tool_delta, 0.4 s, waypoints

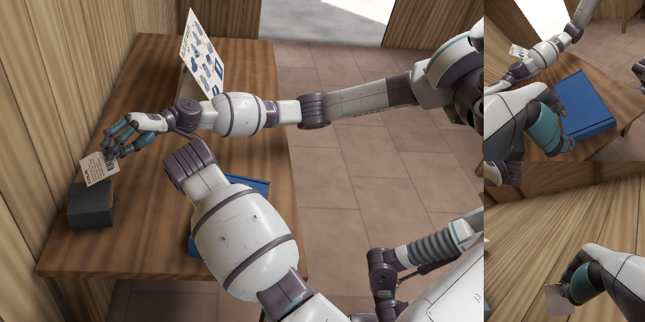R -289 686 757, -65 48 -59, -35 -88 -32, 0, tips 20 52 152, 28 65 154, 5 64 153. L -30 720 594, -2 99 -14, -9 -14 -99, 44, tips 22 -26 153, 30 -90 155, 6 -90 154. Base. Camera 1673, 5 67 74, 100 -7 0

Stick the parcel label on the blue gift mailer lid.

R532487470500492504500t506528487i501478490m502492496 L493501500500500500499t500500500i500500500m500500500 B499500500
